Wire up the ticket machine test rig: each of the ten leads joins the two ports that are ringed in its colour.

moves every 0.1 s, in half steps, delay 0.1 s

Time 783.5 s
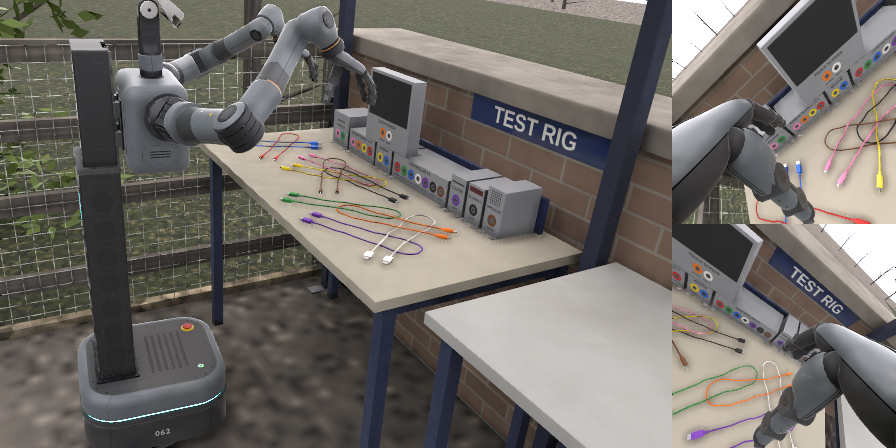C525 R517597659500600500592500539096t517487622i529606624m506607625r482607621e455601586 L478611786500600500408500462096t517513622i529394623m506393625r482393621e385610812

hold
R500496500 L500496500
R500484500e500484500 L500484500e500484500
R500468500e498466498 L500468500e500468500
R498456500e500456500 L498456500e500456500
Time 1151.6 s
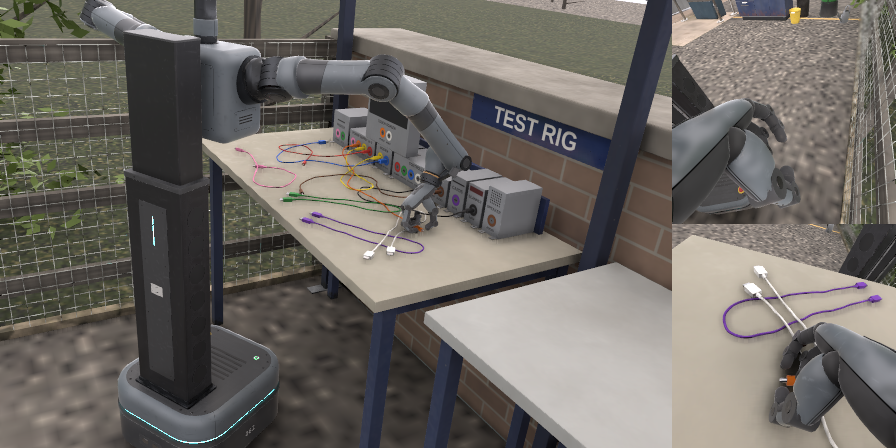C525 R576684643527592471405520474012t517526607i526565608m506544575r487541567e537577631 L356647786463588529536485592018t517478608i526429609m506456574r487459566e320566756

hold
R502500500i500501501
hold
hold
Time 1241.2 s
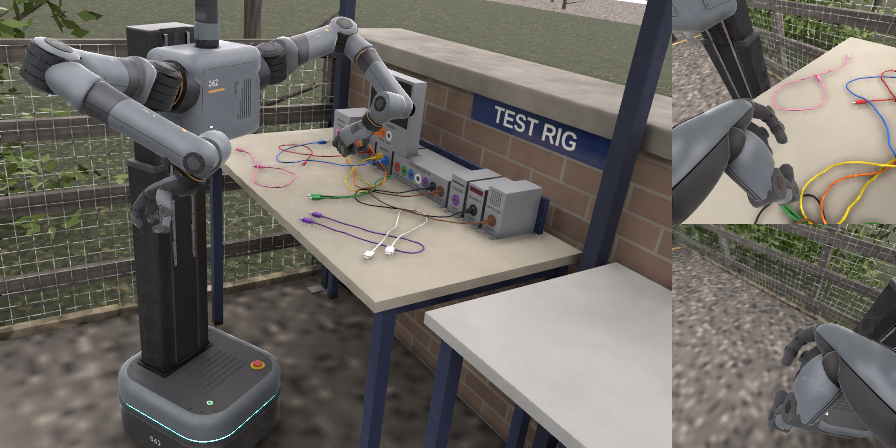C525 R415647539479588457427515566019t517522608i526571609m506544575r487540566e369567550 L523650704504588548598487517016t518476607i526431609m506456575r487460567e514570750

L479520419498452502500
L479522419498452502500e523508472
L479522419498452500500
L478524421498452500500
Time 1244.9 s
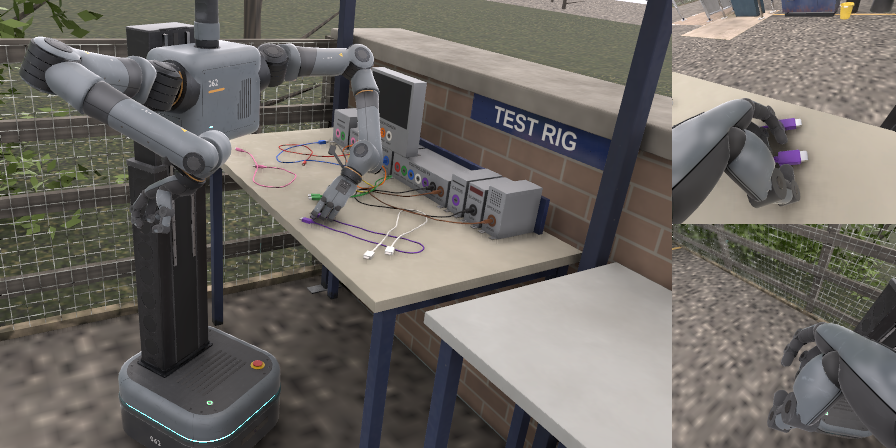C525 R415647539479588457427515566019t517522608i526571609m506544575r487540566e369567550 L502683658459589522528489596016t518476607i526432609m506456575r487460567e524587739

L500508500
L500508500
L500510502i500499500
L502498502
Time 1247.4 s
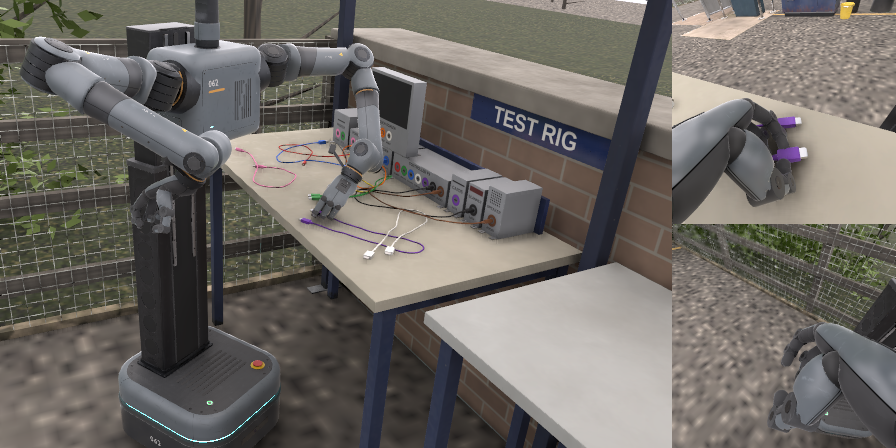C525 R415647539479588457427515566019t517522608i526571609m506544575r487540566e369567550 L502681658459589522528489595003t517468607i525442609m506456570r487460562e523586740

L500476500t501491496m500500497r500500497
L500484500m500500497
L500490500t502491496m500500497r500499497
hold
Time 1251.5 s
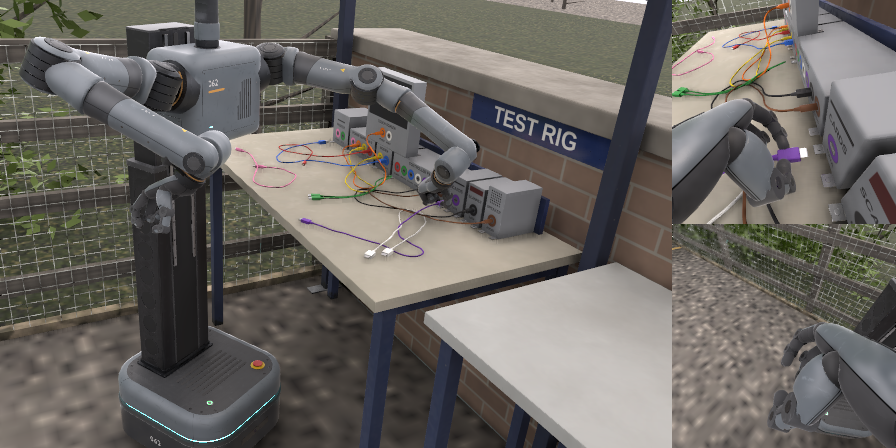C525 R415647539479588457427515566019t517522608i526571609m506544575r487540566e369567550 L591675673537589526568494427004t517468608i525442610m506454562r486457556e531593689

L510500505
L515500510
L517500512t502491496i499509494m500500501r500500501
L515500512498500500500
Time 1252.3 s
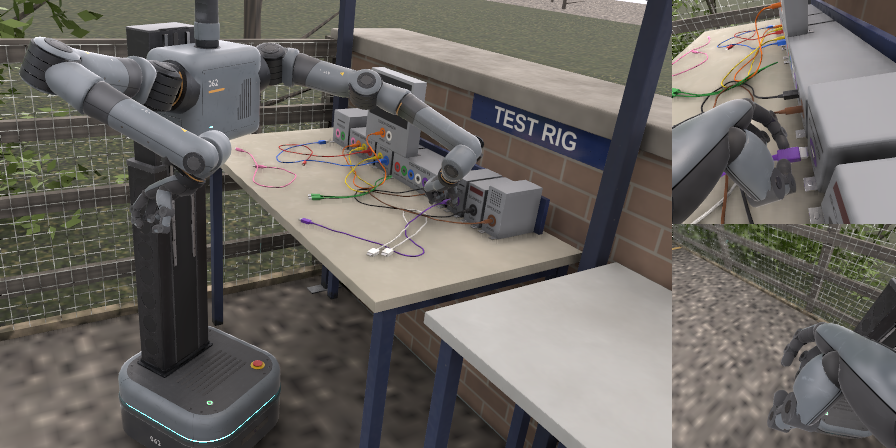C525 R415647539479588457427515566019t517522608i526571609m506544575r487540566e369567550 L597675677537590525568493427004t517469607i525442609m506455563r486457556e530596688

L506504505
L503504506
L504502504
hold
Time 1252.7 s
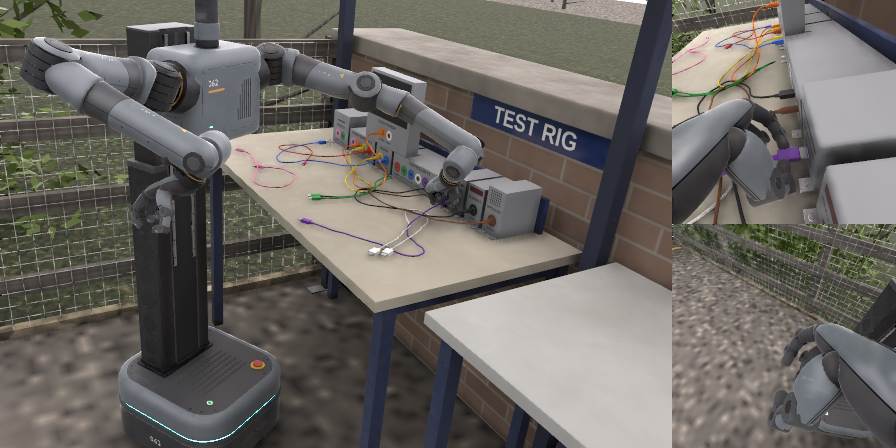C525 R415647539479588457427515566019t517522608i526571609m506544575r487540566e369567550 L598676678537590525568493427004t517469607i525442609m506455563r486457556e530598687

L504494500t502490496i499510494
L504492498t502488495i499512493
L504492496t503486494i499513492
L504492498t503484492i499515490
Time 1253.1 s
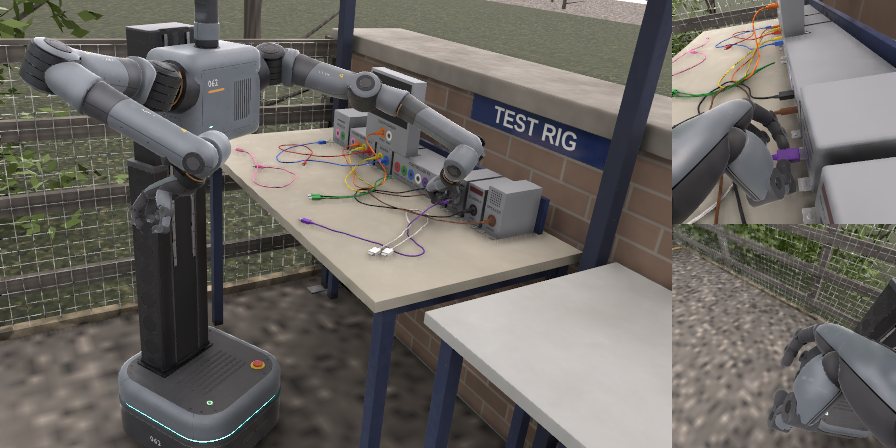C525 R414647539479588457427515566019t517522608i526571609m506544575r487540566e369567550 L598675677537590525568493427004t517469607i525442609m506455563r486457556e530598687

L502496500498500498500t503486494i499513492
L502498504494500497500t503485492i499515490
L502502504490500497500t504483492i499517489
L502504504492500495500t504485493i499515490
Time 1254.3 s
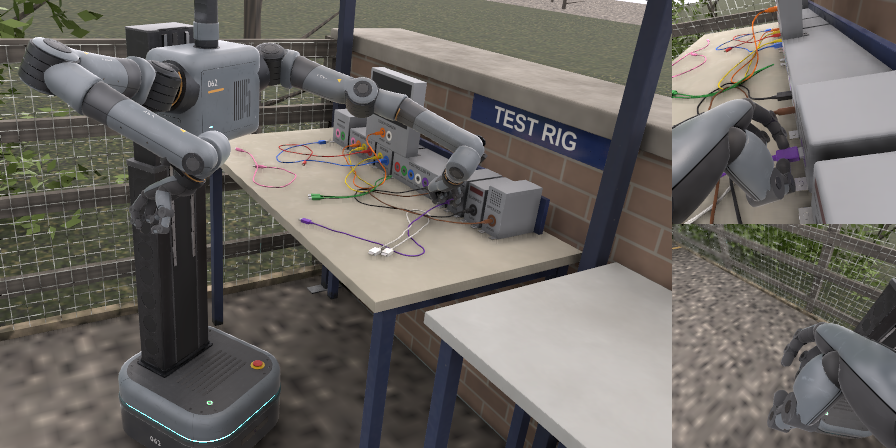C525 R414647539479588457427515566019t517522608i526571609m506544575r487540566e369567550 L599675678536589526568494427003t516468607i525442609m506455563r486457556e528601683

hold
hold
hold
hold
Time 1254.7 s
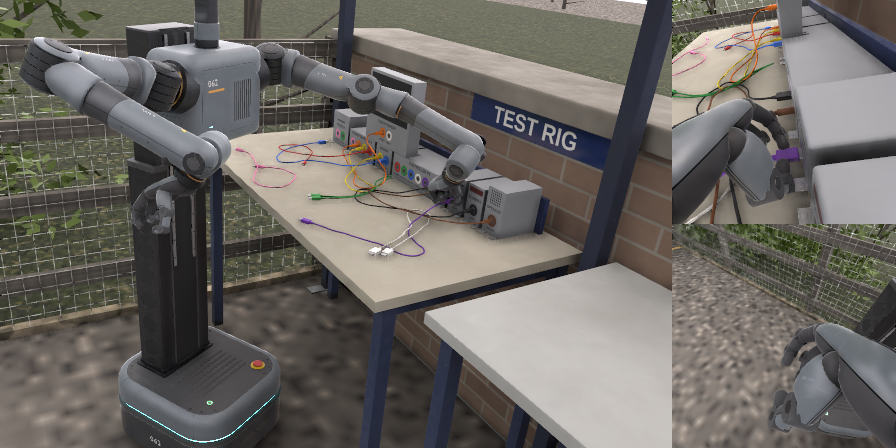C525 R414647539479588457427515566019t517522608i526571609m506544575r487540566e369567550 L599675678537590525568493427003t516468607i525442609m506455563r486457556e529599685

hold
hold
hold
L502498502494500495500t505478488i498521485
L502496504491500489500t505482491i499518488
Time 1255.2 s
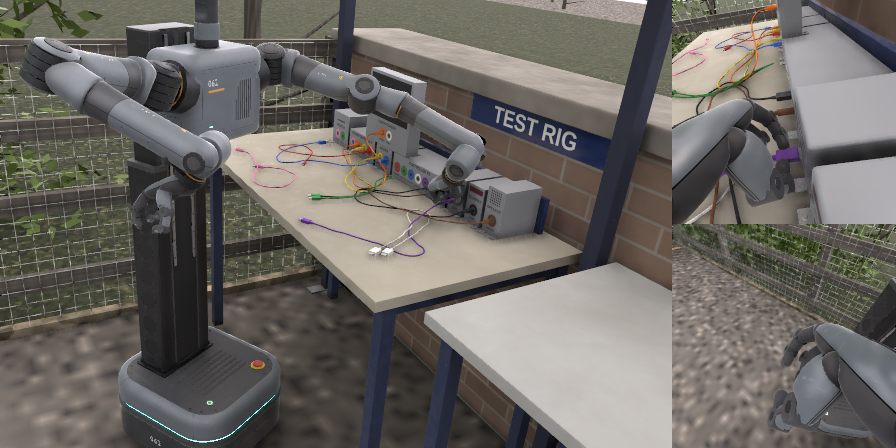C525 R415647539479588457427515566019t517522608i526571609m506544575r487540566e369567550 L599675678537590525568493427003t516468607i525442609m506455563r486457556e529599685

L504496502493500489500t505485493i499515490
L506498501497500494500t506482491i499517488
L508498503506500499500t506480489i499520486
L508496503516500502500t506478487i498522484
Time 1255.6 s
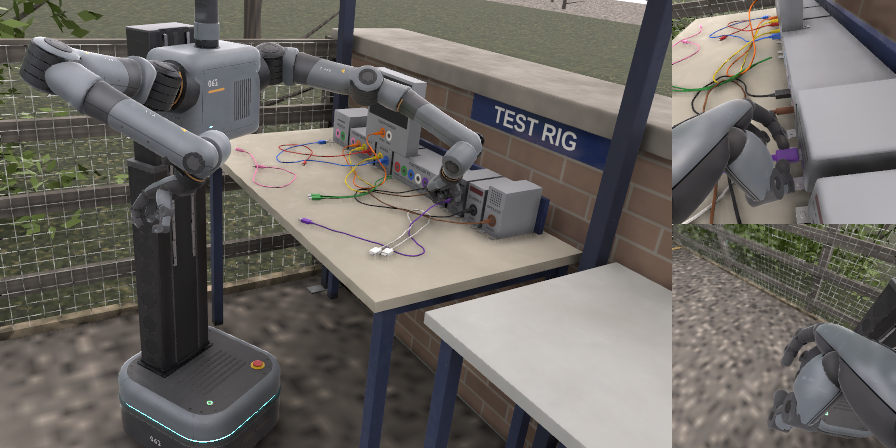C525 R414647539479588457427515566019t517522608i526571609m506544575r487540566e369567550 L600675678542588522567486427003t516468607i525442609m506455563r486457556e531594691

L510500505520500504500t507476486i498523482
L507502507515500506500t507474485i498525481
L505502507506500503500
L510502505496500498500
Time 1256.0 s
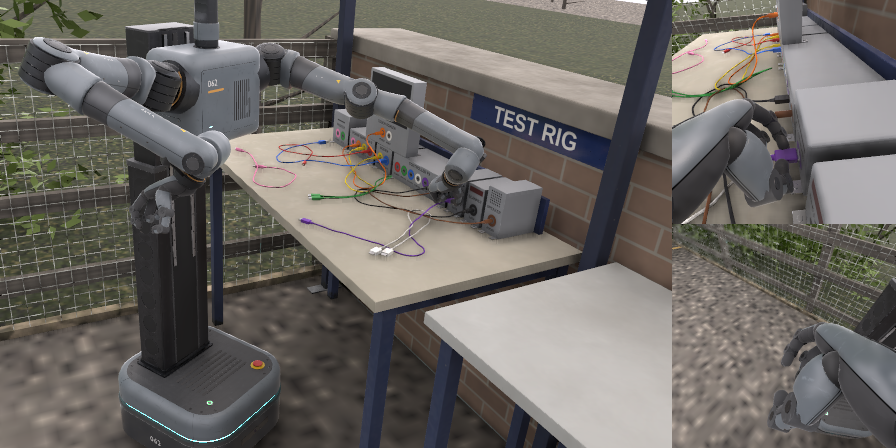C525 R414647538479588457427515566019t517522608i526571609m506544575r487540566e369567550 L600674679539586532567497426003t515467607i525442610m506455563r486457556e527604680

L511502505489500493500
L510502505487502493500
L510500505494502497500
L511500505502500502500
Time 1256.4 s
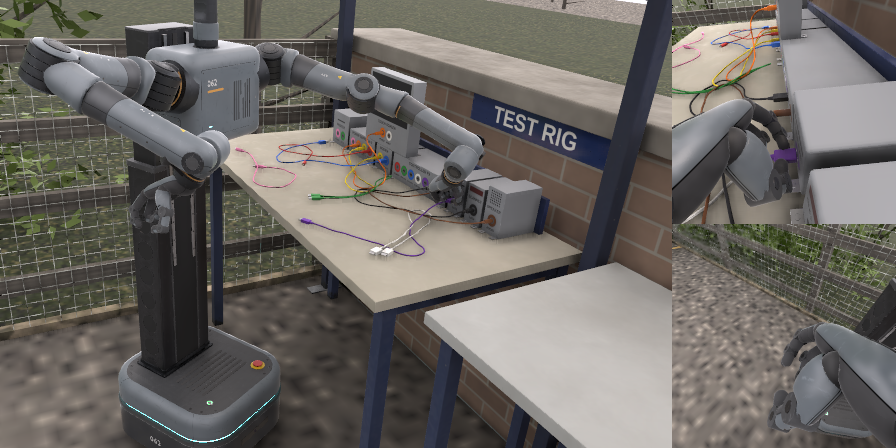C525 R414647539479588457427516566019t517522608i526571609m506544575r487540566e369567550 L601674679543587526567489426002t514467607i525442610m506455563r486457556e530598687

hold
L510502505502500500500
L510502505
hold
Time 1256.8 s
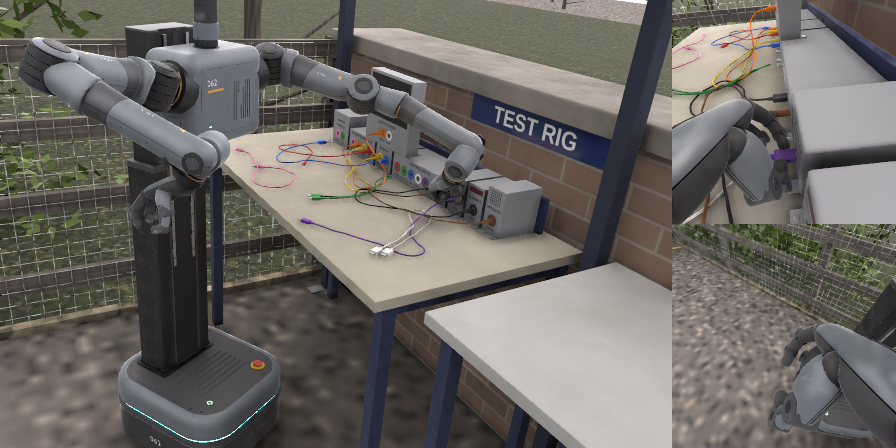C525 R414647539479588457427515566019t517522608i526571609m506544575r487540566e369567550 L601674679541587528567492427002t513466607i525441610m506455563r486457556e529600685

hold
R515500514500508500500 L506502503
R529502529500518500500t500503499i500497499m500500499 L502502500
R547504549500528502500t500501500i500498500m500499500 L500502498
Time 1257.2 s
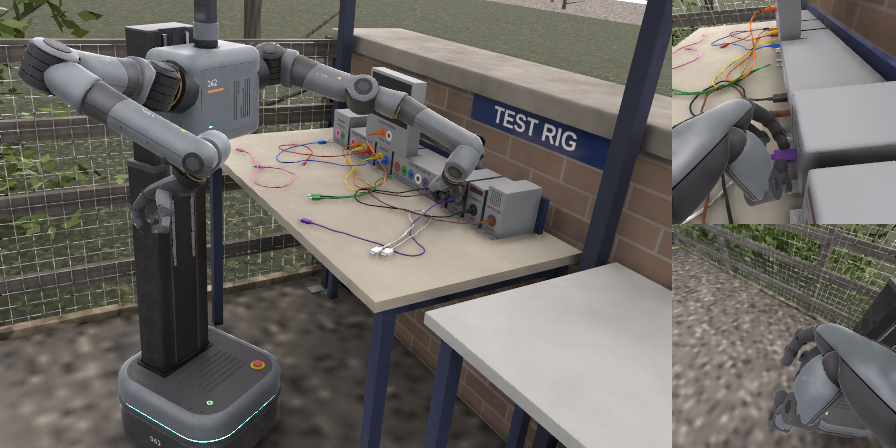C525 R415647540479588457429516568019t517522608i526571609m506544575r487540566e370567549 L601674679542586528567492426002t514466607i525441610m506455563r486457556e529600685

R559506565502536502500t500503499i500497499m500500499 L496502498t508475485i498526480
R568510576502538500500t500500501i500500501m500500501 Lt506481490i498520486m500501503r500501502
R573510582502540500500 Lt505494497i500506494m500502507r500503506
R575510587502538500500 Lt504504500i501495498m500500506r500501507
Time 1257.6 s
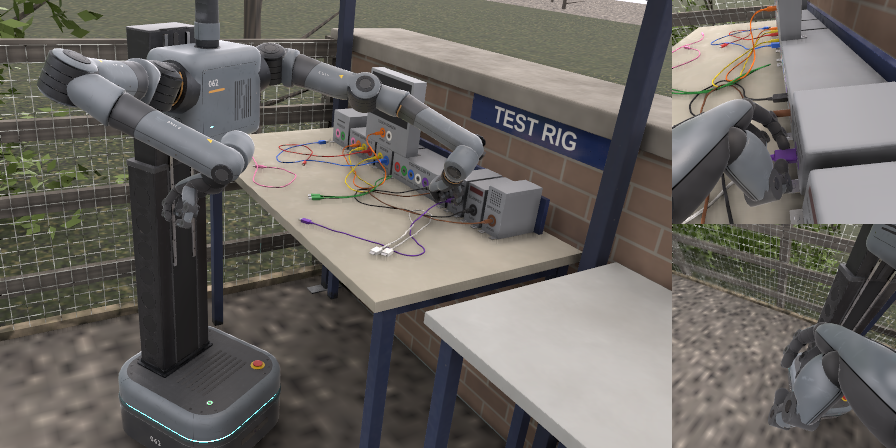C525 R429649556466588466450515586015t517524607i526568609m506544575r487540566e385573542 L601674679542586528567492426002t514467607i525442610m506456565r487458558e530598686

R575512589500538498500e570522484 Lt503505501i501493499m500501508r500502507
R575512589500538498500e568520487 Lt502505501m500500506r500501505
R575512587502536498500e567522491 L498496500t501503500
R577514587502536498500 L492482499t500501500
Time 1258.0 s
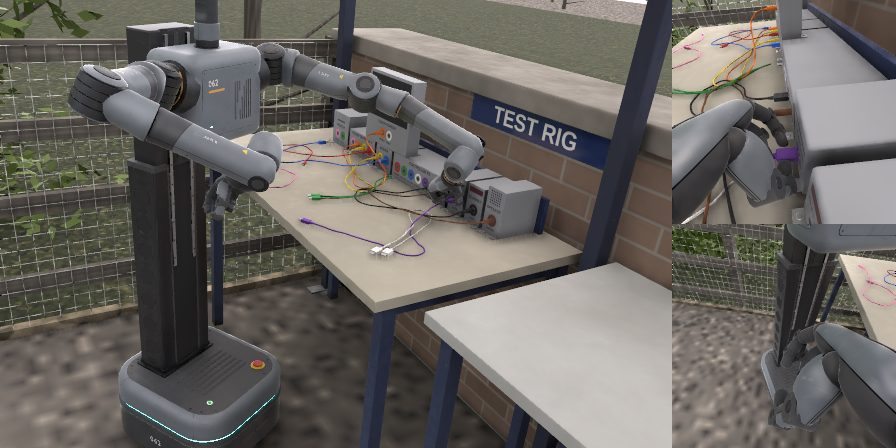C525 R445651575458588477477514596016t517524608i526569609m506544575r487540566e401578539 L600674678542587528567492426009t518472608i526435609m506457574r487460566e530598686

R577514589502536498500 L482466500500498500500t499503500i500498500
R575514589502536498500 L459450510498492500500t500506500i501495500
R573516586500534498500 L433444523496488500500t500505500
R575518589500534498500 L415446541496484502500e505414587
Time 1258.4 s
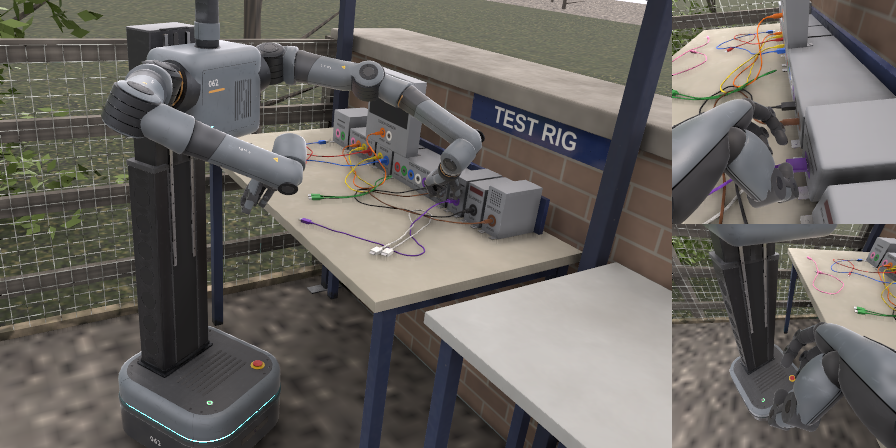C525 R462654595453588490503513599016t517524608i526569609m506544575r487540566e416584539 L594666680541586529569491429016t517476608i526432609m506456575r487460567e533583698

R575518589502536498500 L406456552498482502500
R575520587502538496500 L403464558498482502500
R575524585500538496500 L403470562498482502500
R573526584500538498500 L402474566498482502500
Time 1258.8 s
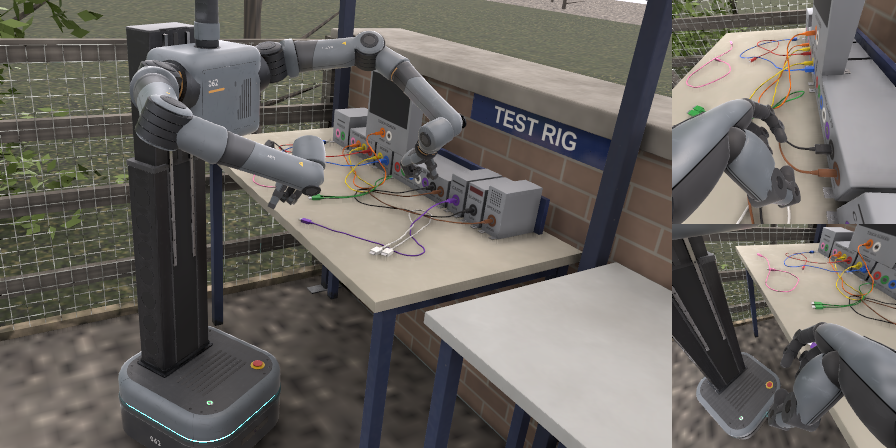C525 R478659615452588503529513595016t517524608i526569609m506544575r487540566e430591544 L573657691538587531577489438018t517478608i526430609m506456575r487460567e529569719

R571528584500538498500 L404476568498482502500
R569534582500540496500 L404476568498482502500
R566540576500540496500 L404478570498482500500
R554548560500536496500 L406480572498482500500
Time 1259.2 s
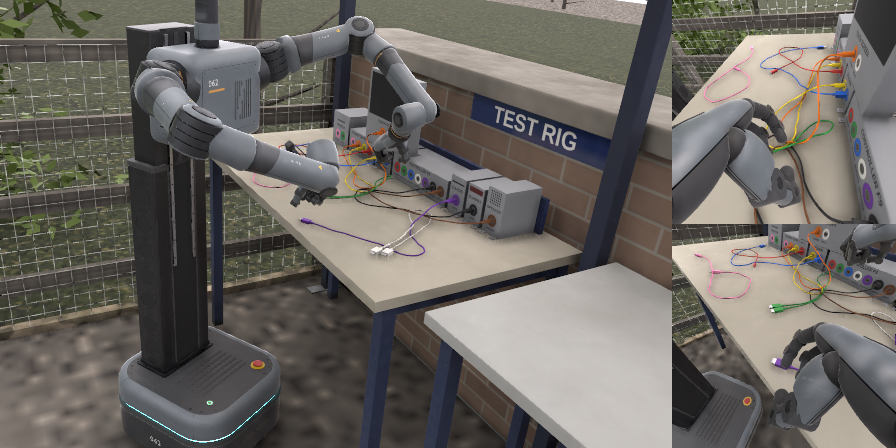C525 R494666634455588517555513582016t517524608i526569609m506544575r487540566e443596551 L552652706534588534584487448018t517478608i526430609m506456575r487460567e519565740

R539550545500528496500 L410484571498480502500
R521548524500518496500 L423486564498482502500
R509540509 L438488556498484500500
R502524500 L461492544500486500500
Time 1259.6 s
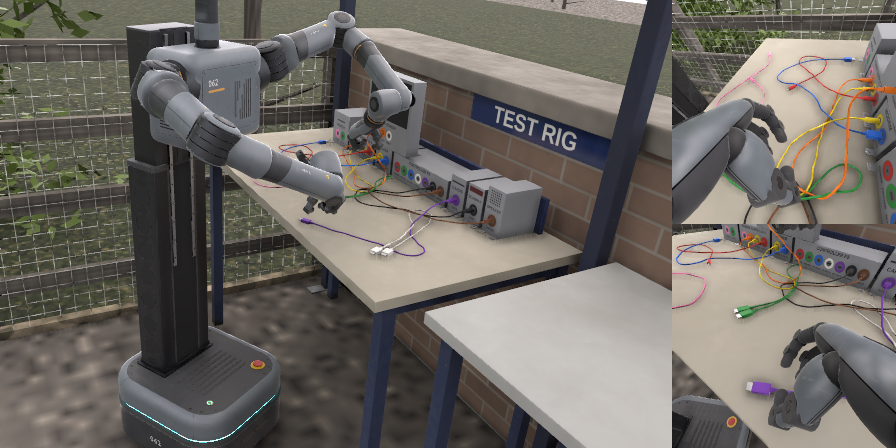C525 R501676643459588525569512571016t517524608i526569609m506544575r487540566e447602555 L533648720531588536590485459018t517478608i526430609m506456575r487460567e504565758

L480496532502490502500
L494498515
L500500504500498500500
hold
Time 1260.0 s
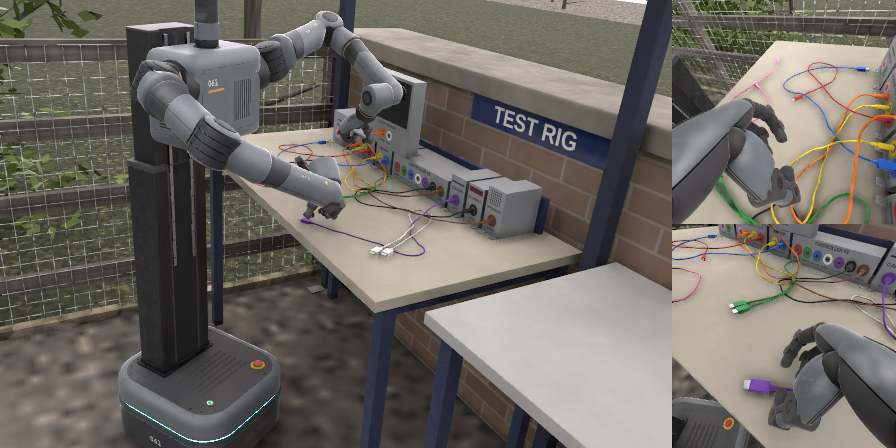C525 R501678643460588525569511571016t517524608i526569609m506544575r487540566e447602555 L529647726528588537592485465018t517478608i526430609m506456575r487460567e499566762

hold
hold
R496500502
R494502503
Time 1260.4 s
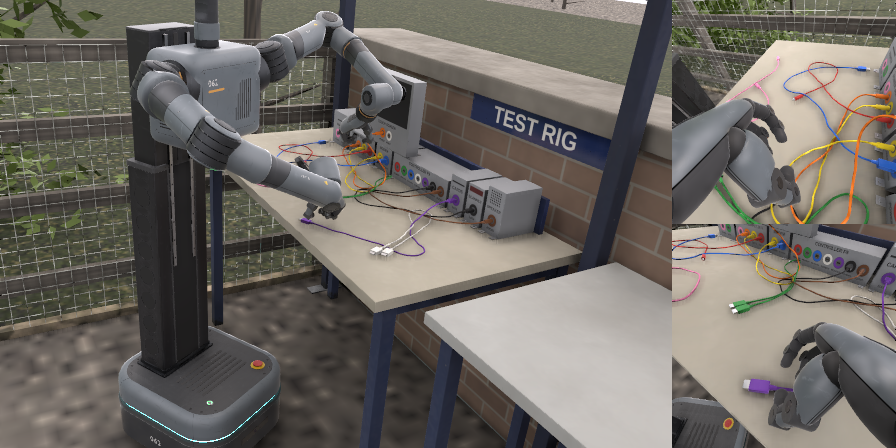C525 R501678642460588525569511571016t517524608i526569609m506544575r487540566e447602555 L529647726528588537592485465018t517478608i526430609m506456575r487460567e499566762

R491504505502502498500
R491506505
R492506503504500498500
R492506503504500498500
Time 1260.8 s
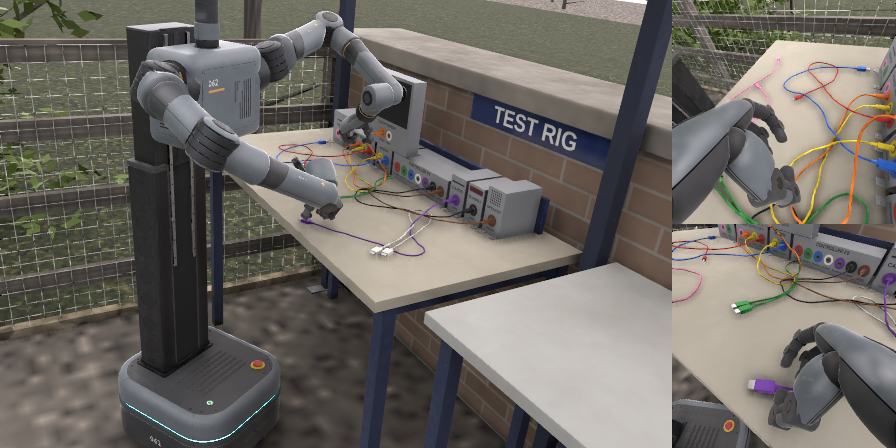C525 R499679644461588526570510571016t517524608i526569609m506544575r487540566e446602555 L529647726528588537592485465018t517478608i526430609m506456575r487460567e499566762

R494506503502500498500
R494508503502500498500
R494508503502500498500
R494508501502502498500
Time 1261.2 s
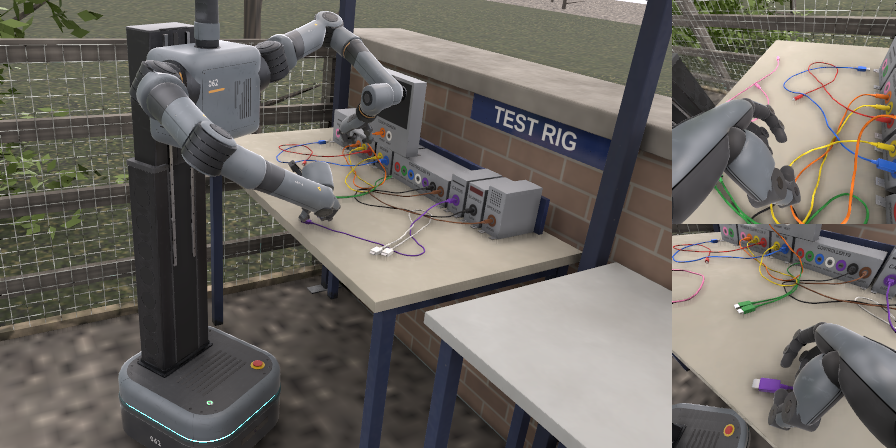C525 R498680645462588528570507571016t517524608i526569609m506544575r487540566e444605554 L529647726528588537592485465018t517478608i526430609m506456575r487460567e499566762

R496508502
R496508502
R496508504
R498510502
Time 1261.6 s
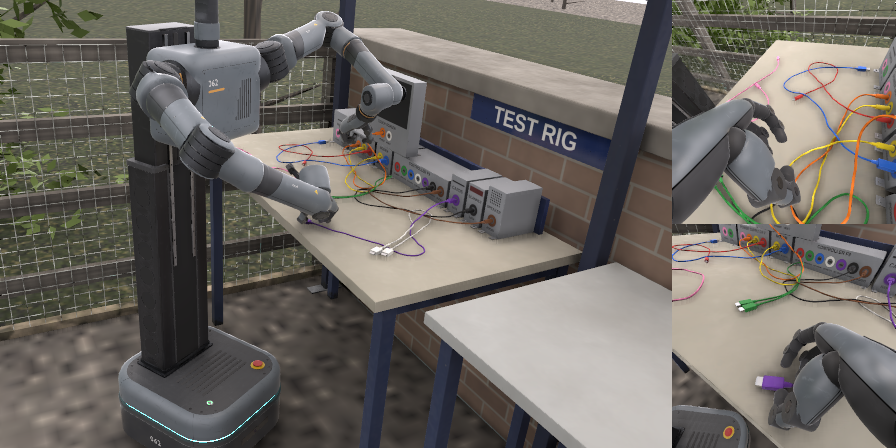C525 R497682645463588529571506571016t517524608i526569609m506544575r487540566e443606554 L529647726528588537592485465018t517478608i526430609m506456575r487460567e499566762

R500510500
R500508500
R500506500
R500506500
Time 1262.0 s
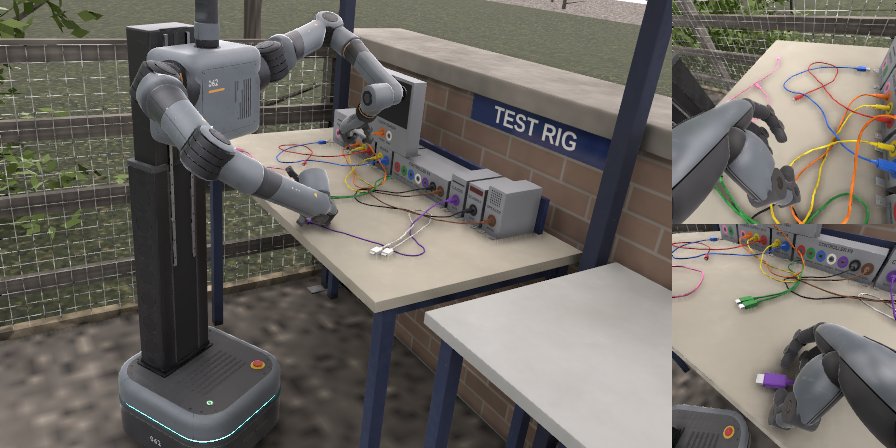C525 R497684645463588529571506571016t517524608i526569609m506544575r487540566e443608554 L529647726528588537592485465018t517478608i526430609m506456575r487460567e499566762

R500508500
R500508500
R500508500
R500500500t500501500
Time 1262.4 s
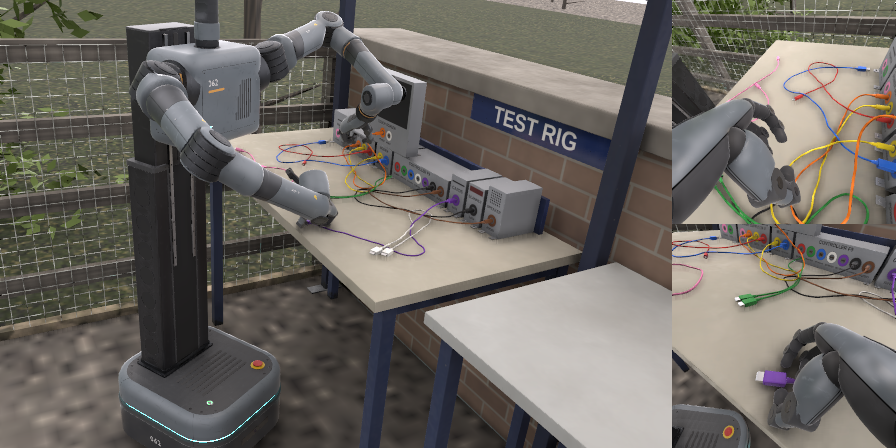C525 R497685645463588529571506571016t518523607i526569609m506544575r487540566e443608555 L529647726528588537592485465018t517478608i526430609m506456575r487460567e499566762

Rt499501500r500500501
hold
hold
hold
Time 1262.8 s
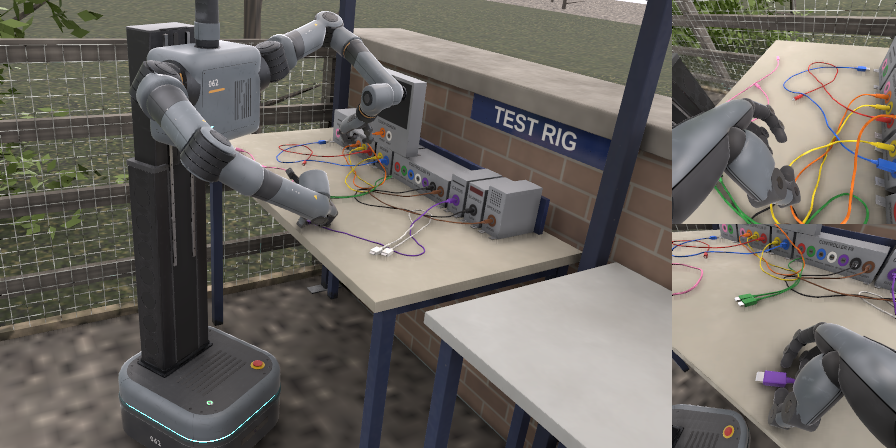C525 R497685645463588529571506571016t517524607i526569609m506544575r487540567e443608555 L529647726528588537592485465018t517478608i526430609m506456575r487460567e499566761

hold
Rt500504500i499495500
R500502500
Rt500504500i499495499
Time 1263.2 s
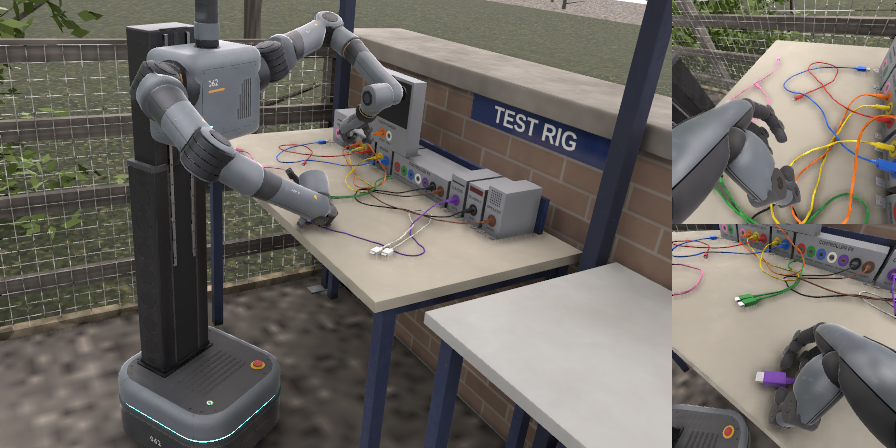C525 R497685645463588529571506571011t517527607i526565609m506544575r487540567e443608555 L529647726528588537592485465018t517478608i526430609m506456575r487460567e499566762

R498504500i500495499
R500506500t500502500i500495500
R500506500t500502500i500495500
Rt499503500i499495500
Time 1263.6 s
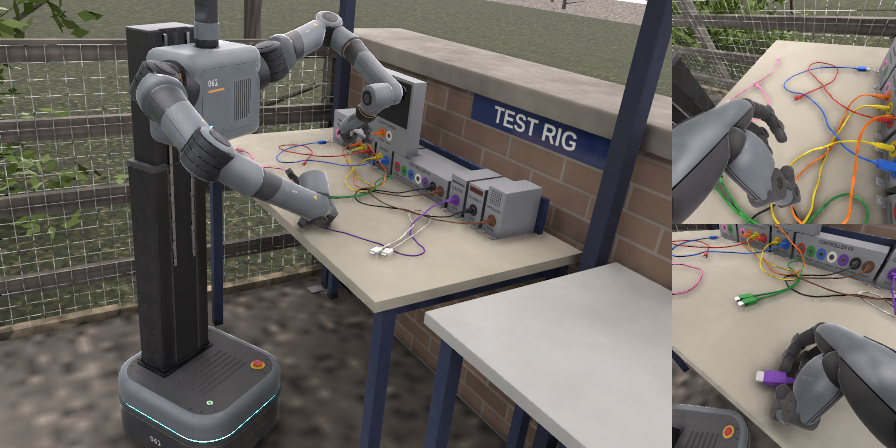C525 R497685645463588529571506571006t518529607i525559609m506544575r487540567e443608555 L529647726528588537592485465018t517478608i526430609m506456575r487460567e499566761

Rt499501501i500500499
Rt500507498i499493496m500500498r500500498
Rt501515494i499486491m500500497r500500497
R500496500t502520491i498481488m500500497r500500497
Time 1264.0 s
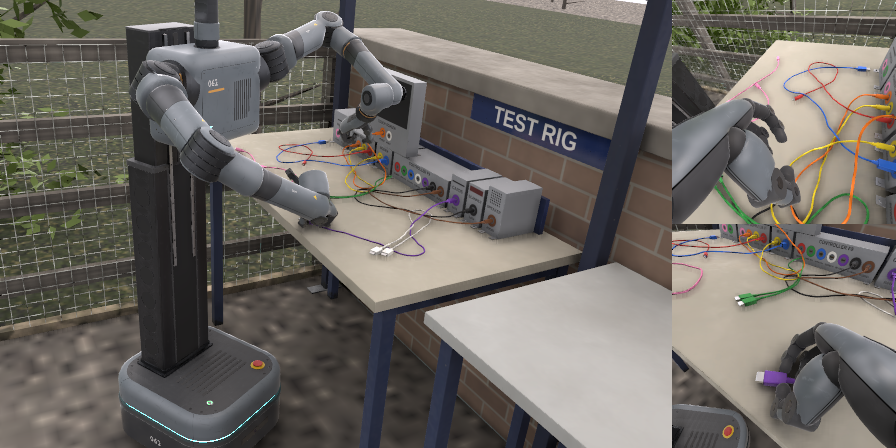C525 R497685645463588529571506571004t518530606i525558608m506544574r487540565e443608555 L529647726528588537592485465018t517478608i526430609m506456575r487460567e499566761

R500488500t502520491m500500497r500500497
R500480502t503519492i499482489m500500497r500500497
R498474502t503514494i499486492m500500497r500500497
R498474500t502510496i499490494m500500497r500500497
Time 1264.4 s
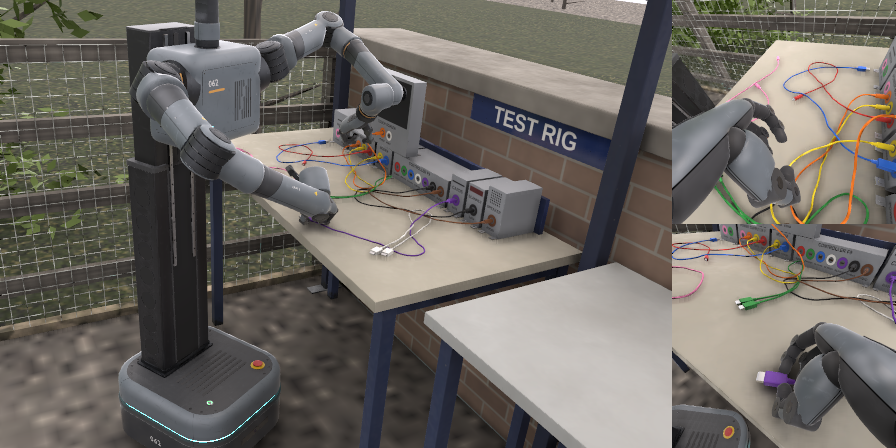C525 R497682645463588529571506571003t517531607i525557609m506544570r487540562e444607554 L529647726528588537592485465018t517478608i526430609m506456575r487460567e499566762

R500478498t502509496i499490494m500500497r500500497
R500482500m500500497
R500488500m500500497r500501498
hold
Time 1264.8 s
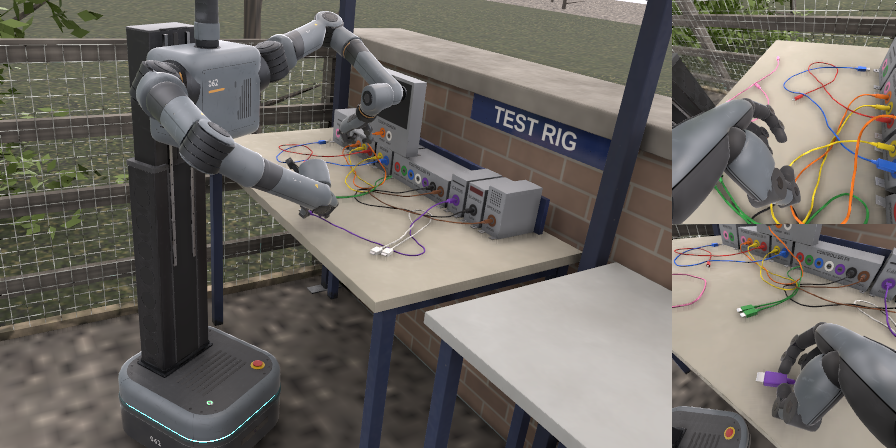C525 R497678645463588529571506571003t517531607i525557609m506544566r487541558e443603553 L529647726528588537592485465018t517478608i526430609m506456575r487460567e499566762

Rm500501498r500501498
hold
hold
Rm500500499r500501500
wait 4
R500496500
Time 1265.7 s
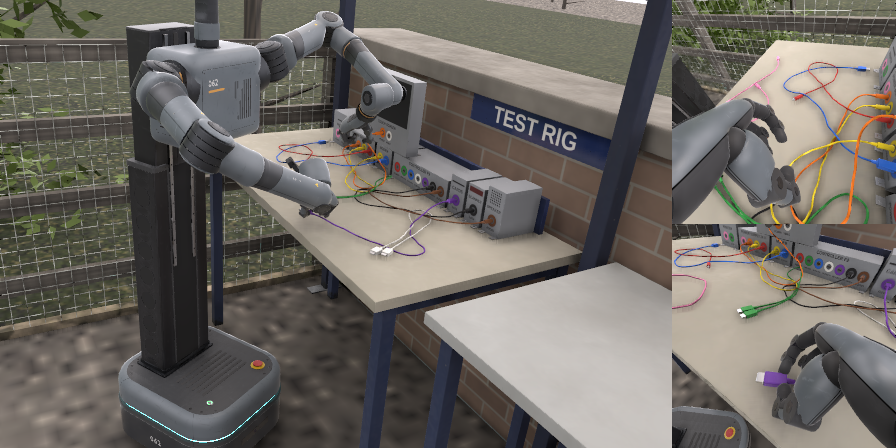C525 R497678645463588529571506571004t517531607i525557609m506545563r486542557e443603553 L529647726528588537592485465018t517478608i526430609m506456575r487460567e499566762

R500484500500498500500
R500472496500494500500
R502462486500482500500
R503458476500468500500
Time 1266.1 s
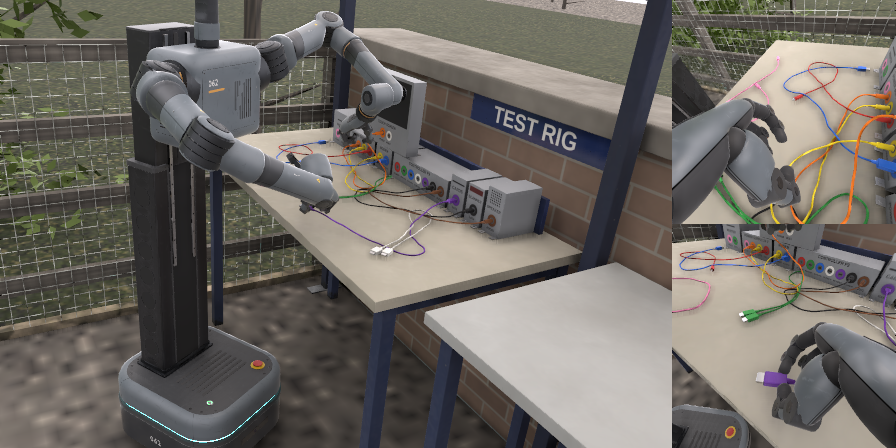C525 R497673644462588528568506573004t517531607i525557609m506545563r486542557e443601553 L529647726528588537592485465018t517478608i526430609m506456575r487460567e499566762

R506462466500456500500
R507470456502450500500t502512494i499488492
R507476451502448500500t503514493i499486491
R506480448500448500500t503517492i499484489
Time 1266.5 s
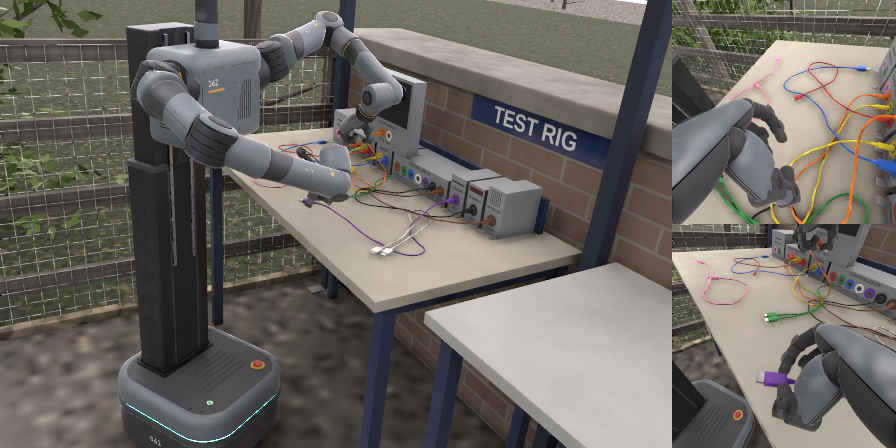C525 R498665634455588512535505593004t517531607i525557609m506545563r486542557e447600555 L529647726528588537592485465018t517478608i526430609m506456575r487460567e499566762

R506484446500450500500t504519491i499482488
R506486446500450500500t504521489i499480486
R506490442500450498500t504522488i498479485
R507492440500450498500
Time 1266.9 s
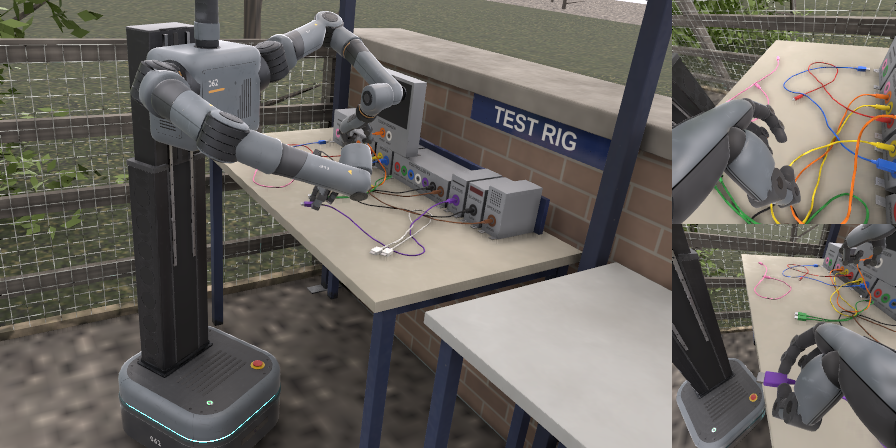C525 R499662621454589495498504600003t516531607i525557609m506545563r486542557e452598559 L529647726528588537592485465018t517478608i526430609m506456575r487460567e499566762

R507492440498450500500
R507494438498450500500
R507496440500450500500
R507496440498452500500
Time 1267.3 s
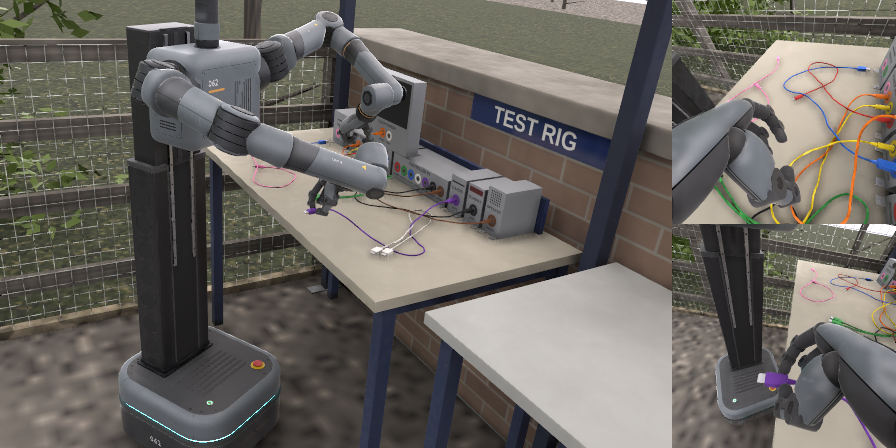C525 R501661607460589479461504592003t515531607i525557610m506545563r486542557e457596564 L529647726528588537592485465018t517478608i526430609m506456575r487460567e499566762

R506498446498458500500
R505500456500466500500
R503500468500474500500
R500498478498482500500t506518491i499483488r500501499
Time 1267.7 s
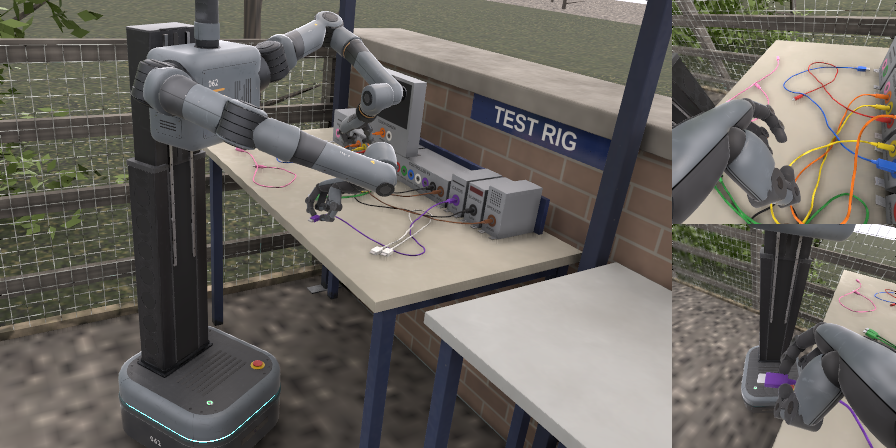C525 R502660597466589469438503578003t515532607i525557610m506545563r486542557e460594567 L529647726528588537592485465018t517478608i526430609m506456575r487460567e499566762

R501500488t505513494i499486491m500501498r500501498
R500500496t504509495i499490493m500501499
hold
Rr500500501
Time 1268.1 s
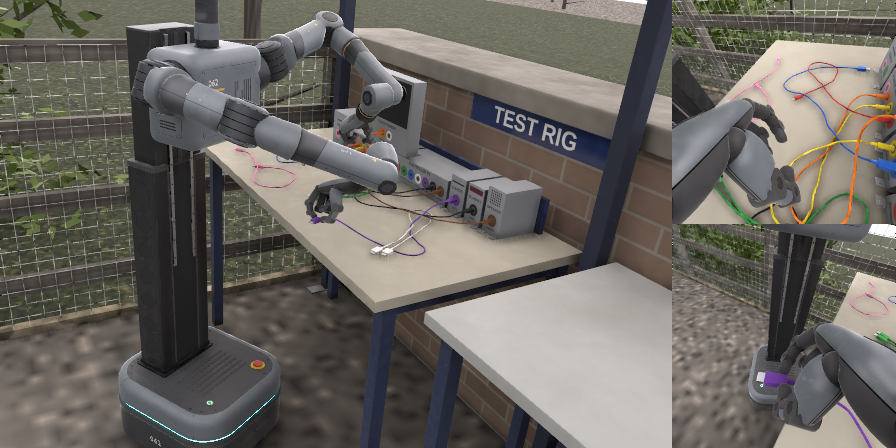C525 R502660595468589468435504576004t516531607i525557609m506546562r486543555e460593567 L529647726528588537592485465018t517478608i526430609m506456575r487460567e499566762

hold
hold
hold
hold
B500500504
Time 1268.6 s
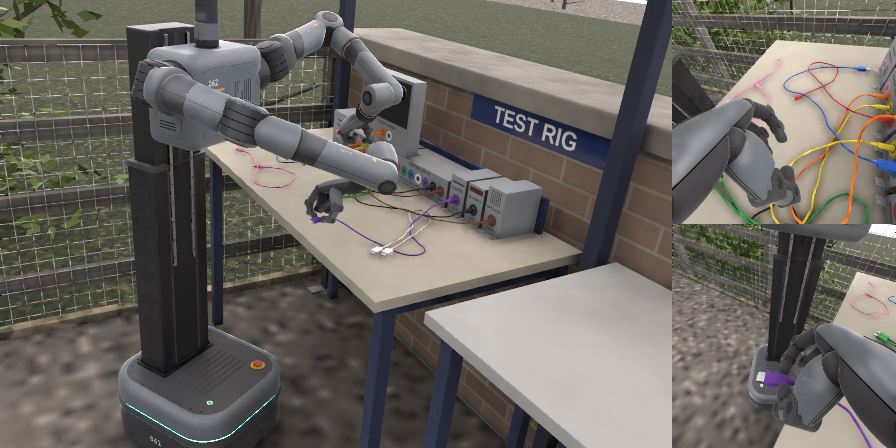C525 R502660595468589467435504576004t516530607i525557609m506546562r486543556e460593567 L529647726528588537592485465018t517478608i526430609m506456575r487460567e499566762

B500500512
B500500523
R500500502500498500500 B500500532
L500500504 B500500540
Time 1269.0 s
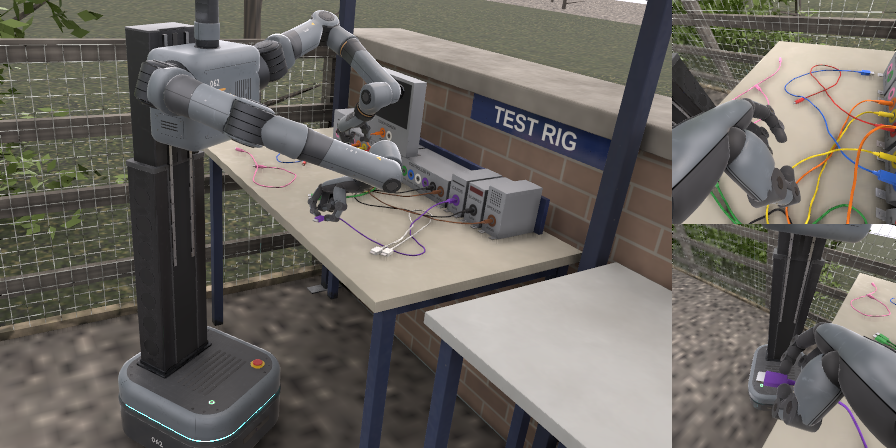C525 R507660600470589466431504572005t517530607i525557609m506546562r486543556e466593570 L526647732526588539594485470018t517478608i526430609m506456575r487460567e494566766

B500500547
R500500502 L498500502 B500500553
B500500559
R500498502 B500500565
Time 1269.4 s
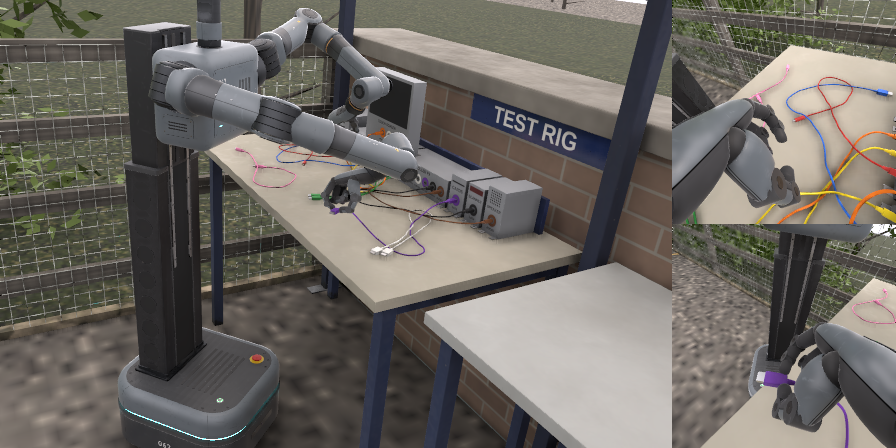C525 R515660614475589462421504562005t517530607i525557609m506546562r486543556e477593577 L516647747521588542597485483018t517478608i526430609m506456575r487460567e482566775

B500500570
B500500574
L498500502 B500500578
R500500500 B500500581
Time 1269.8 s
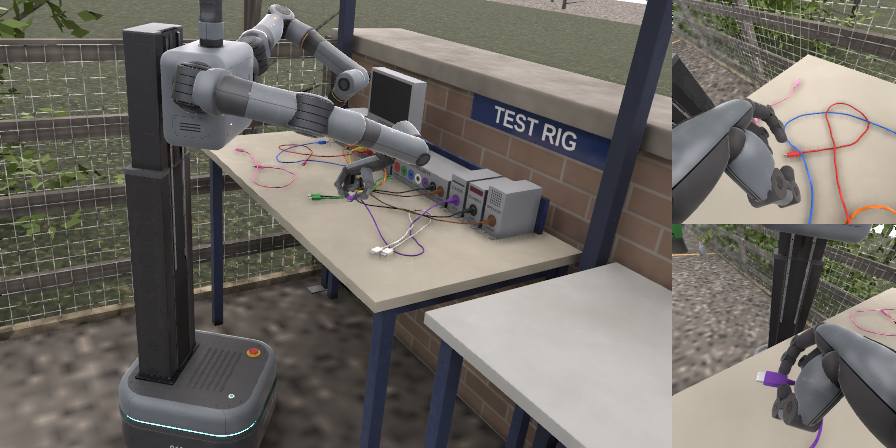C525 R525660641485589457409504540005t517530607i525557609m506546562r486543556e499593598 L494647771510588546599485508018t517478608i526430609m506456575r487460567e451566790

B500500582
B500500582
B500500581
B500500579
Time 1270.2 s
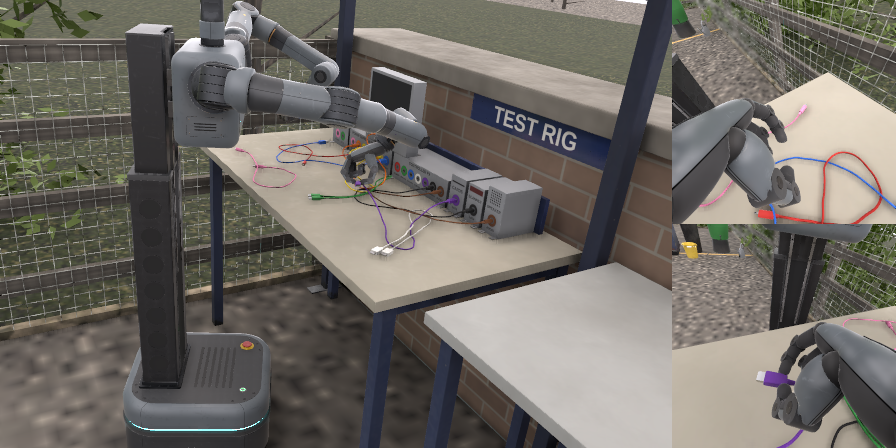C525 R529660667495589454402504520005t517530607i525557609m506546562r486543556e511593615 L470647786499588547595485529018t517478608i526430609m506456575r487460567e428566795

B500500577
B500500573
B500500569
B500500563
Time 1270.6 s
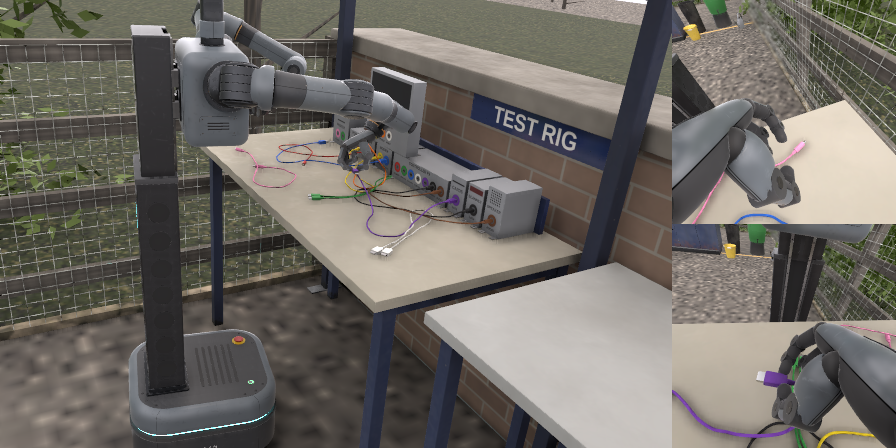C525 R526660693505589454400504497005t517530607i525557609m506546562r486543556e521593640 L441647796489588545585485550018t517478608i526430609m506456575r487460567e398566795

B500500557
B500500550
R500500498 L502498498 B500500543
B500500535
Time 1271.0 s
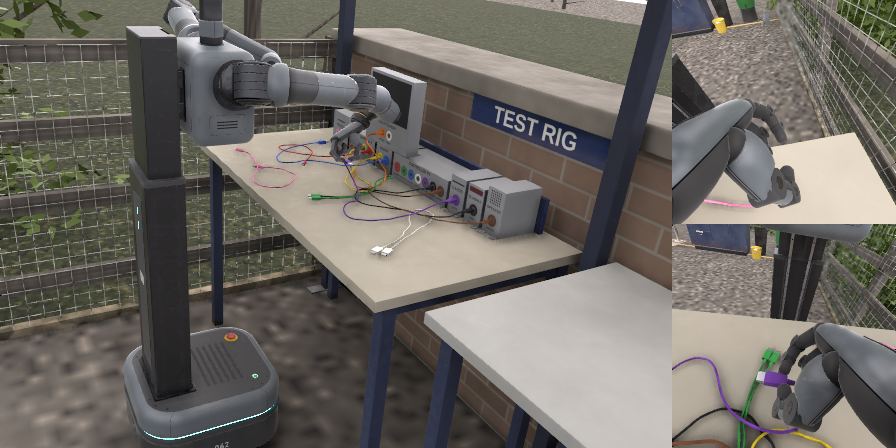C525 R520660714514589456403504478005t517530607i525557609m506546562r486543556e525593664 L417647799481588543575485565018t517478608i526430609m506456575r487460567e372566789

B500500526
R502500498 L502500500 B500500518
R502500496 L504500498 B500500509
L502500498
